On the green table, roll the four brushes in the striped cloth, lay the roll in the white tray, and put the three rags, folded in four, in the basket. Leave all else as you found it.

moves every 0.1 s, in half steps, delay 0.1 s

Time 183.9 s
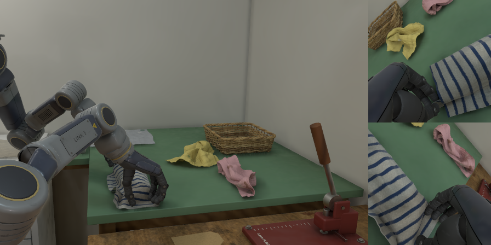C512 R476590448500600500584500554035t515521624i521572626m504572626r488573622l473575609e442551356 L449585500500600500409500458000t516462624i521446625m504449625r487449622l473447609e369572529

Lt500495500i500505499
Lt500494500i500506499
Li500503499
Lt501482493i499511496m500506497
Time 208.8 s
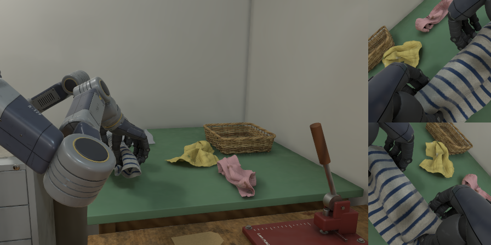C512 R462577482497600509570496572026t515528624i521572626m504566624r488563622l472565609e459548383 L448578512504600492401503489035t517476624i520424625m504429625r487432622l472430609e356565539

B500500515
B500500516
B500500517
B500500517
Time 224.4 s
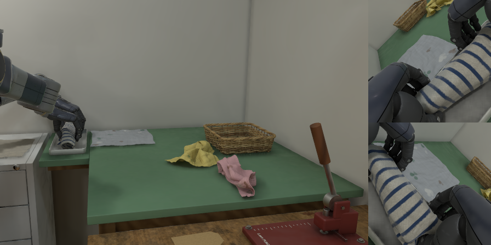C512 R393586567512598512581483556026t515528624i521572626m504566624r488563622l472565609e405531477 L385585599516599495402516509034t517476624i520424625m504429625r487432622l472430609e315555542

R494506496500498508500 L494506494498502506500
R494506496498498508500 L494506494498502506500
R494506496498500506500 L494506494498502506500
R494504496500500506500 L494504496500500506500
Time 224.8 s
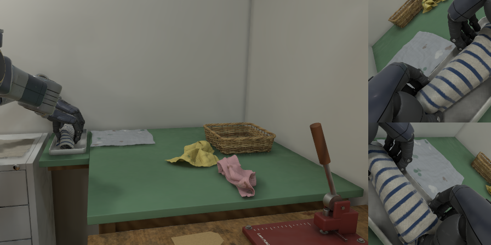C512 R391588566506599511582489556026t515528624i521572626m504566624r488563622l472565609e405532477 L383588599511599493401511509034t517476624i520424625m504429625r487432622l472430609e315554543

R496504496500498506500 L496504496500500506500
R496504496498498506500 L496504494498502506500
R496504496498500506500 L496504494498502506500
R496502498500500506500 L496502496498502506500
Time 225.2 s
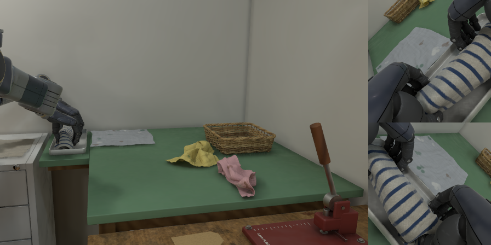C512 R390589566502600510582493557026t515528624i521572626m504566624r488563622l472565609e406532477 L382589598506600492401506509034t517476624i520424625m504429625r487432622l472430609e315554543

L498500496
hold
hold
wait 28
R500502498 L500500496
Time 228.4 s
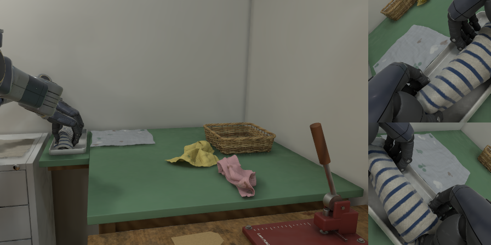C512 R390589566500600510582494556026t515528624i521572626m504566624r488563622l472565609e406532477 L382589599504600492401505509034t517476624i520424625m504429625r487432622l472430609e316553544

R500504498 L500502496
L500502496
hold
hold
hold
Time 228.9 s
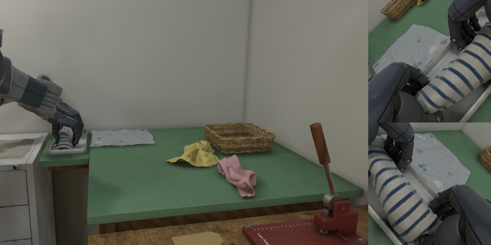C512 R390590566500600510582494556026t515528624i521572626m504566624r488563622l472565609e406533477 L382590599504600492401505509034t517476624i520424625m504429625r487432622l472430609e316553544

R500500496500500500500 L500500496500500500500
Rt501509498i500491498m501500500r500503500l500503500 Lt499491498i500509499m500501499r500497500l500497500
Rt500498500i500498500m500505501r500508500l500508500 Lt498502500i501502500m500495500r500492500l500492500
R500500498t500491501i500503500m500509501r500510500l500511500 Lt498509501i501498500m500492500r500489500l500489500
Rt500490501r500509500l501510500 Lt498510501i501497500m500492501r500491500l500491500
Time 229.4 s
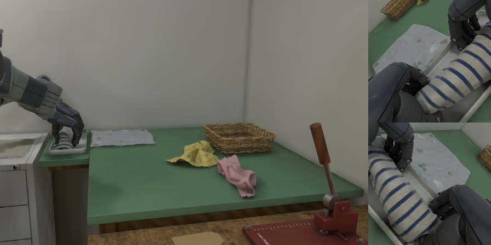C512 R390590566500600510582494556029t515527624i521572626m504569625r488568622l472570609e406533477 L382590598504600492400505508037t516478624i521423625m504427625r487427622l472425610e316553543

Rt500490501i500504500m500505500 Lt498509501
Rt500492500i500502500 Lt499504500i500498500m500499500
Rt500494500 Lt500502500
R500500496t500493500i500503500m500503500r500504500l500503500 L500496498t500504500i500497500m500497500r500496500l500497500
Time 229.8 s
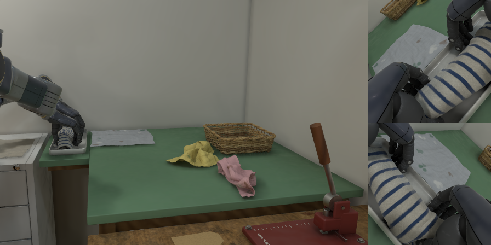C512 R390590566500600510582494557043t515517624i521576626m504575625r488575622l473578609e406532477 L382590598504600492401505509051t515487625i521420625m504421625r487421622l472419610e316553544

R500492496t500492500m500504500r500505500l500504500 L500490498t500504499e494492504
R500484496500500500500i500503500 L500480496t500502500i500498500
R500476496t500499500 L498476496
R500476496t500503500 L498474498t500499500
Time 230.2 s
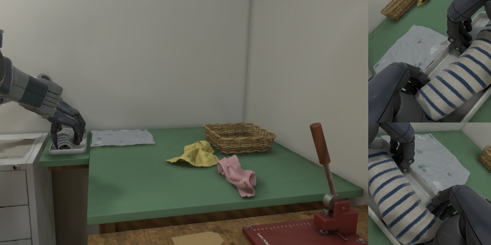C512 R390589566500600510582494557053t515510624i521578626m504579625r488580622l473581609e406532477 L382588598504600492401505509057t515490624i521418625m504418625r487417622l472416610e315552544

R500476496t500504500 L500476498
R500476496 L502476498
R502468496t500502500 L502468496
R504458498 L502458498
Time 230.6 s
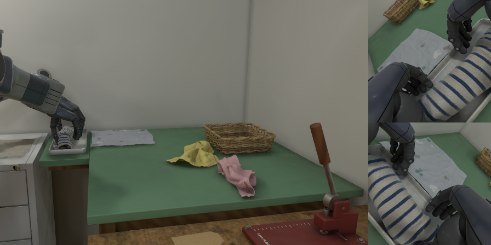C512 R390584566500600510582494557051t515513624i521579626m504579625r488580622l473582609e407531477 L382584598504600492401505509057t515489624i521417625m504418625r487417622l472416610e315551545

R504454498 L504454498
R504456498 L504454498
R504454498 L504454498
R504458498 L504458498
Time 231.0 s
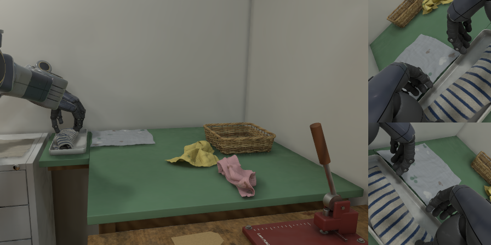C512 R390575567500600510582494557050t515514624i521579626m504579625r488580622l473582609e409527478 L383574599504600492401505509056t515489624i521417625m504418625r487417622l472416610e315547548

R502474496 L502474498
hold
L500498496
hold
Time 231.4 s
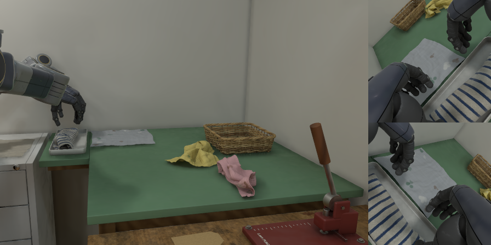C512 R391569567500600510582494557050t515514624i521579626m504579625r488580622l473582609e410525478 L383569599504600492401505509056t515489624i521417625m504418625r487417622l472416610e315545549

hold
hold
R500498496
L500498498
hold
R500498496
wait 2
R530496468498500500500t500503500i500498500m500499500r500497500l500498500e550506490
R560492440t501513498i500493499m500497499e594518478
R576492430496500502500t500505500i500497500m500499500
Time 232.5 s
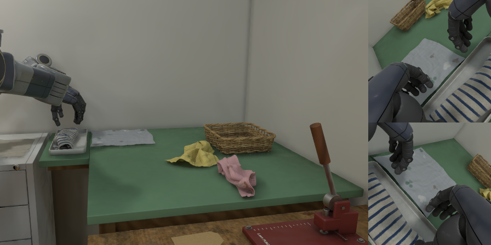C512 R393569564500600509582494557049t515515624i521579626m504579625r488580622l473581609e414526478 L383569599504600491401505509056t515489624i521417625m504418626r487417622l472416610e315545549

R574492430t501514498i500492499m500495500
R572490430496500500500t499494501i500502500m500500501
R570490432494500500500t499494501e576514456
R570492432e572512452
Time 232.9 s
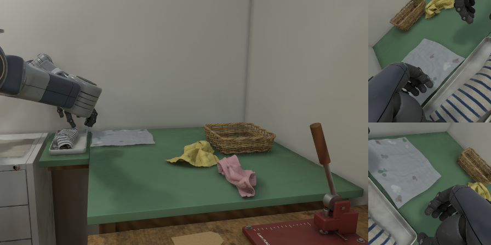C512 R409567550500600507582496557033t516526623i521572625m504575625r488577622l473580609e435532470 L383569599504600492401505509056t515489624i521417625m504418625r487417622l472416610e315545549

R570492430496500500500t500499500i500501500m500499500r500497500l500497500e566514448
R566496426496502500500t501509499i500496500m500497499l500496500e560518442
R560500422498504500500t500502500i500497500m500497500l500498500e554522438
R558502422500504500500t501510498i500495499m500497499l500498500e550522434
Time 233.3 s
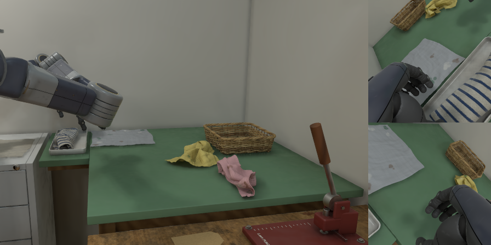C512 R425566535500600504582498557040t515520624i521575625m504576625r488575622l473578609e450535458 L383569599504600491401505509056t515489624i521417625m504418625r487417622l472416610e315545549

R556502422500504500500t500497500i500500501m500499500e546522430
R556502420498504500500e540522428
R556502420498504500500i500502501e536518426
R558502422500504500500e532516420
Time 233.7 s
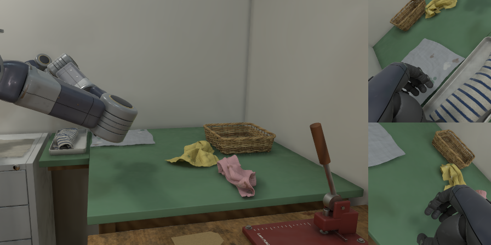C512 R437567519500600504584498554035t515523624i521573626m504573625r488575622l473576609e461540443 L383569599504600491401505509056t515489624i521417625m504418625r487417622l472416610e315545549

R558502422500504500500e528516416
R556502422498504500500e522516414
R556502422498504500500e516514412
R556502422500504500500e510512408
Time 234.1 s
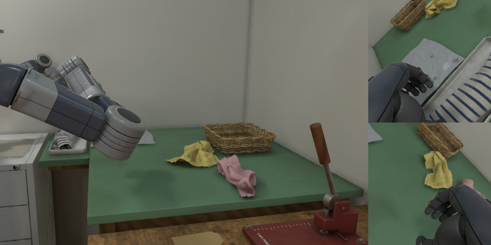C512 R450567502500600504586498552038t515520624i521574626m504574625r488575622l473576609e468544424 L383569599504600491401505509056t515489624i521417625m504418626r487417622l472416610e315545549

R556504420500504500500e502512404
R556502420500504500500e496510404
R552502426500504500500e490508412 Le496494500
R532502454
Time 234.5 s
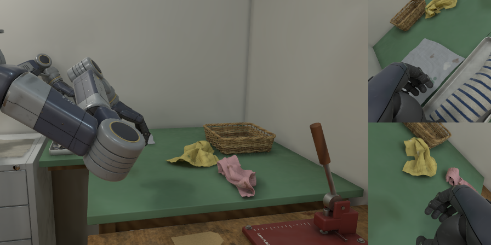C512 R463568485500600504587498549038t515520624i521574626m504574625r488575622l473576609e469547403 L383569599504600492401505509056t515489624i521417625m504418625r487417622l472416610e315545549

R512500484
hold
hold
hold
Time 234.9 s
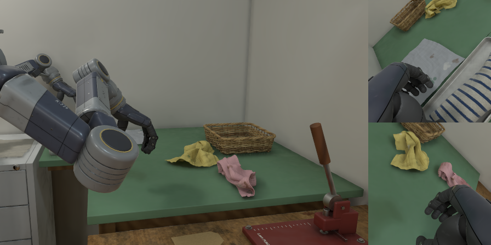C512 R468568480500600504588498548038t515520624i521574626m504574625r488575622l473576609e467548395 L383569599504600492401505509056t515489624i521417625m504418626r487417622l472416610e314544549

hold
Lt505497501i500497500m500499500
Lt529483499i501484498m500489501r500496500l500499500
Lt550460487i503464491m500466499r499483500l498493498
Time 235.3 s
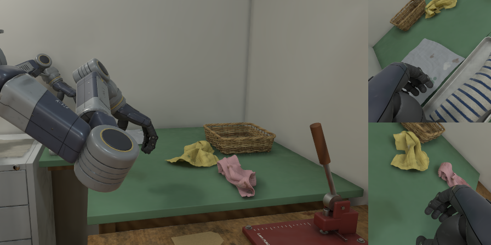C512 R468568480500600504588498548038t515520624i521574626m504574625r488575622l473576609e467547395 L383569599504600492401505509056t516489624i521417625m504417625r487417622l472416610e314544549

Lt549439469i504453481m500446488r497457490l494482493
Lt521430456i504458476m501450483r496450481l490469482
Lt491442460i503476481m501463477r496460478l491470479
Lt484468477i502490490m501486489r498480485
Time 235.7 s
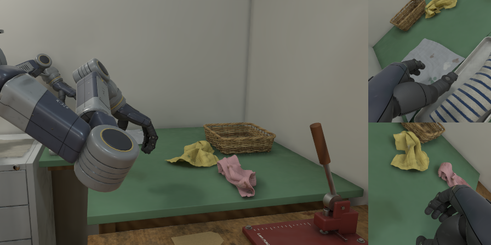C512 R468568480500600504588498548038t515520624i521574626m504574625r488575622l473576609e467547395 L383569599504600492401505509042t573419589i526363605m504359614r484369610l464391598e314544549

Lt491490493i499501500m500497497l498492492
Lt497506506i493522518m499519512r500507506l499500499
Lt494521513i490555529m499571516r502546521l502522514
Lt483535512i493581522m501599483r505589503l510563513
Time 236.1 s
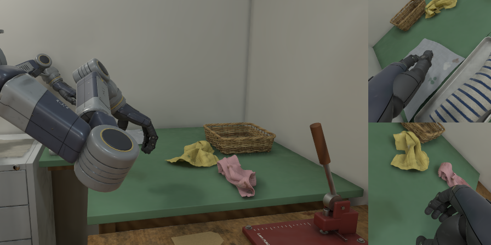C512 R468568480500600504588498548038t515520624i521574626m504574625r488575622l473576609e467547395 L383569599504600492401505509025t559400577i524364605m504355610r483359601l461378587e314544549

Lt471544501i497570507m503580455r507589464l515578483
Lt472537493r506554447l513557461
Lt481523493i501513497r503515461l509522464
Lt491510497i500501500m500501494
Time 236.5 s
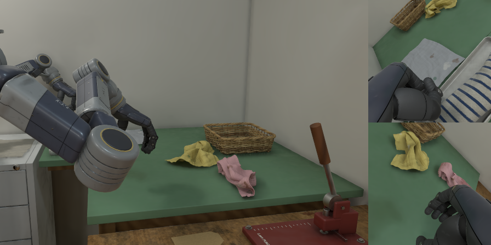C512 R468568480500600504588498548038t515520624i521574626m504574625r488575622l473576609e467547395 L383569599504600492401505509000t530448585i517454624m506456578r490459574l476461571e314544549

Lt493504497i500498501l501500494
L496502504506494498500t496502498i500501500l500500496
L490508516516484496500t499501498
L486512524522478494500t499501498
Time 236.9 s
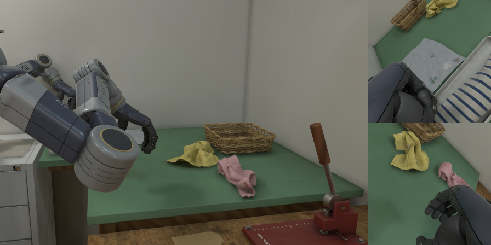C512 R468568480500600504588498548038t515520624i521574626m504574625r488575622l473576609e467547395 L383569599505600493400505507000t523455583i517451625m506457575r490460566l477461561e314545549

L484514526522474492500t499500498
L484514528522474492500
L486514528524476494500t499499499
L486514528524476494500
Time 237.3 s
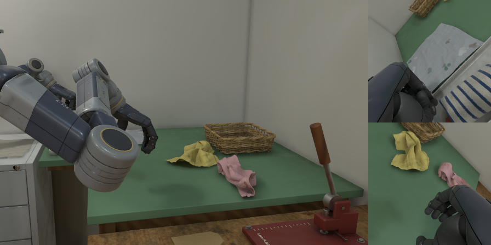C512 R467568480500600504588498548038t515520624i521574626m504574625r488575622l473576609e467547395 L380572606509599511401510490000t522456581i517453624m506457575r490460566l478462560e310552542

L488514526524474494500
L490516520518480494500
L494522510
L496526506
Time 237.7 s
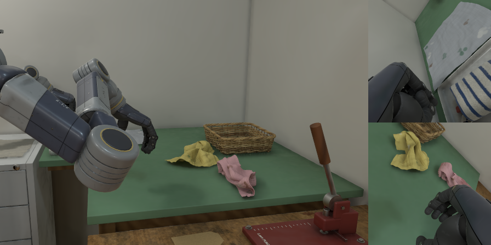C512 R468568480500600504588498548038t515520624i521574626m504574625r488575622l473576609e467547395 L377576613510595528405517475000t521456580i517453624m506457575r490460566l478462560e308559535

L498526504502500500500e500504494
L498526502
L496526500
L496520500
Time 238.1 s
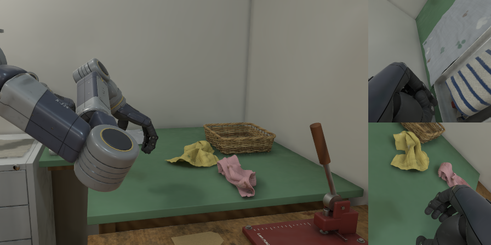C512 R468568480500600504588498548038t515520624i521574626m504574625r488575622l473576609e467547395 L377582614510595530405518475000t521456580i517453624m506457575r490460566l478462560e309561533

L498508500
hold
hold
hold
hold
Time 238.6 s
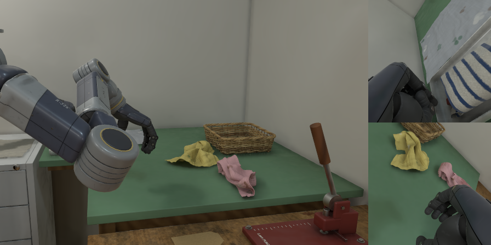C512 R468568480500600504588498548038t515520624i521574626m504574625r488575622l473576609e467547395 L376585615510595530405518475000t521456580i517453624m506457575r490460566l478462560e309562532

hold
L500498500
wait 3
L498504496
L498512496
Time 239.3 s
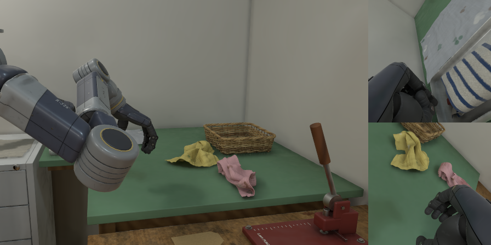C512 R468568480500600504588498548038t515520624i521574626m504574625r488575622l473576609e467547395 L376585615510595530405518475000t521456580i517453624m506457575r490460566l478462560e309562532

L498516496
L498518496
L496516498
L496514496
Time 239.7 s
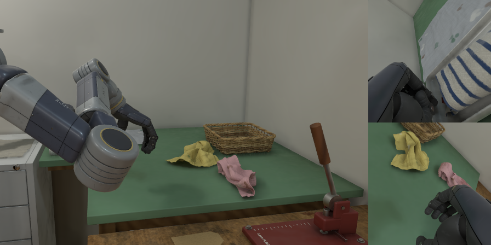C512 R468568480500600504588498548038t515520624i521574626m504574625r488575622l473576609e467547395 L376588614510595530405518475000t521456580i517453624m506457575r490460566l478462560e310563531

L500508492
L502502486
L502498484
L504496484
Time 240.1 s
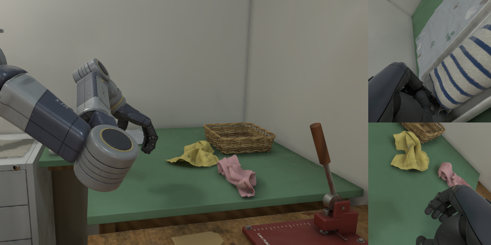C512 R468568480500600504588498548038t515520624i521574626m504574625r488575622l473576609e467547395 L376591613510595530405518475000t521456580i517453624m506457575r490460566l478462560e310565529

L504498484
L502498484
L502498486
L502498488i500498501
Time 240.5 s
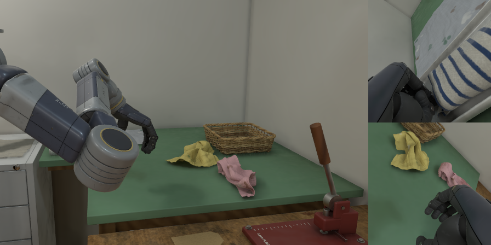C512 R468568480500600504588498548038t515520624i521574626m504574625r488575622l473576609e467547395 L377590610510595530405518475000t521456580i517453624m506457575r490460566l478462560e310566526

L500494494
L500488502
L498486508
L498484510i500501500
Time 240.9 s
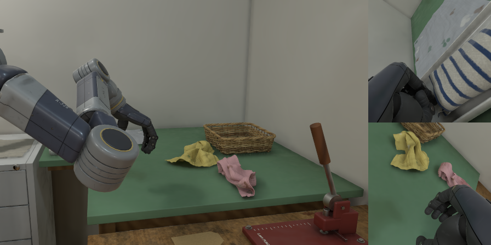C512 R468568480500600504588498548038t515520624i521574626m504574625r488575622l473576609e467547395 L377589609510595530405518475000t521456580i517451625m506457575r490460566l478462560e310566527

L500470506
L502458502e490480522
L504450500
L504450498
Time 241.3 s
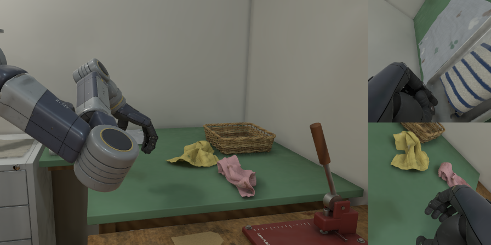C512 R468568480500600504588498548038t515520624i521574626m504574625r488575622l473576609e467547395 L377584611510595530405518475000t521456580i518453624m506457575r490460566l478462560e309563530

L506450498
L504454498
L502470498
hold
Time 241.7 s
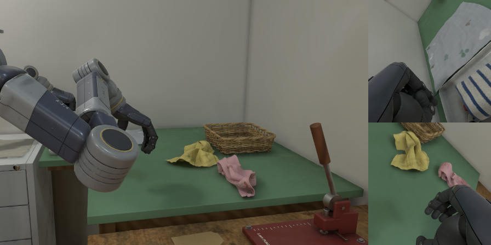C512 R468568480500600504588498548038t515520624i521574626m504574625r488575622l473576609e468547396 L378573611510595530405518475000t521456580i518453624m506457575r490460566l478462560e308559534

hold
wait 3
L500500498
hold
hold
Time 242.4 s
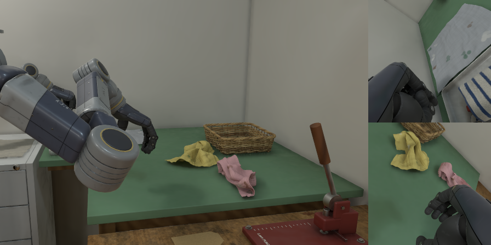C512 R468568480500600504588498548038t515520624i521574626m504574625r488575622l473576609e468547396 L378572611510595530405518475000t521456580i518453624m506457575r490460566l478462560e308559535

hold
L496512498492500498500
L494526498484502496500
L494532496482504496500
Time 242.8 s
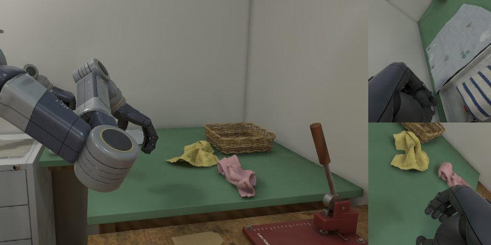C512 R468568480500600504588498548038t515520624i521574626m504574625r488575622l473576609e468548396 L378575611512596524405518474000t521456580i518453624m506457575r490460566l478462560e308559535

L494534496484504496500
L494534496484504496500
L494530496484502496500
L496526498490502498500
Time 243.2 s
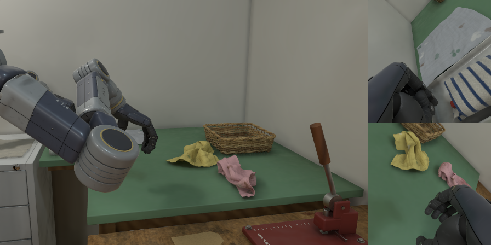C512 R468568480500600504588498548038t515520624i521574626m504574625r488575622l473576609e468548396 L377583610515598511405518475000t521456580i518453624m506457575r490460566l478462560e310559536

L500522498
L500520496e500502496
L500518496e498502496
L500518498
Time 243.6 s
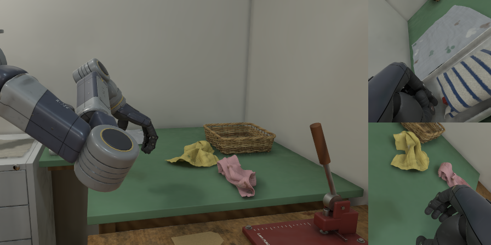C512 R468568480500600504588498548038t515520624i521574626m504574625r488575622l473576609e467547395 L377588610515598509405517475000t521456580i518453624m506457575r490460566l478462560e310560535

L500518496
L500510492
L502502488
L502498488
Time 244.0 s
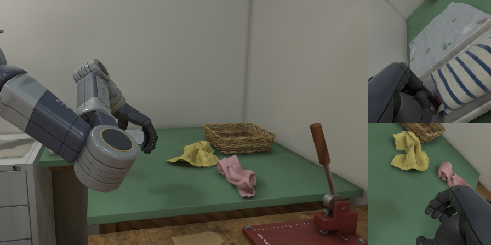C512 R468568480500600504588498548038t515520624i521574626m504574625r488575622l473576609e467547395 L377591609515598510405517475000t521456580i518453624m506457575r490460566l478462560e311561534

L502498488
L502498486
L502498486
L502498486i499499500
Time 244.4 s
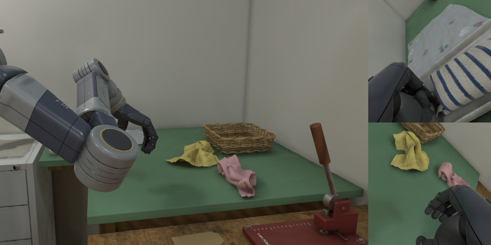C512 R468568480500600504588498548038t515520624i521574626m504574625r488575622l473576609e467547395 L378591607515598510405517475000t521456580i518453624m506457575r490460566l478462560e310562532

L502496488
L500492496i499498501
L498488506
L496488512
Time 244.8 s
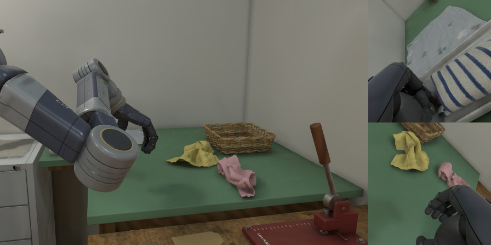C512 R468568480500600504588498548038t515520624i521574626m504574625r488575622l473576609e467547395 L378590606515598510405517475000t521456580i517452625m506457575r490460566l478462560e310562532

L496484512i500499500
L500472506i500501500
L502458502
L504450498
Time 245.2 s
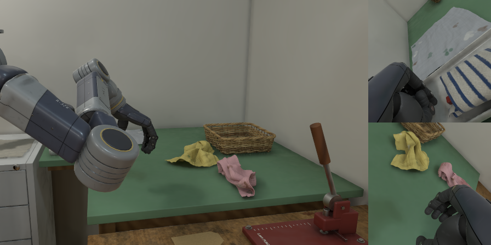C512 R468568480500600504588498548038t515520624i521574626m504574625r488575622l473576609e467547395 L378584608515598510405517475000t521455580i517452625m506457575r490460566l478462560e310560535

L504450498
L506450498e494476520
L506454500
L502470498
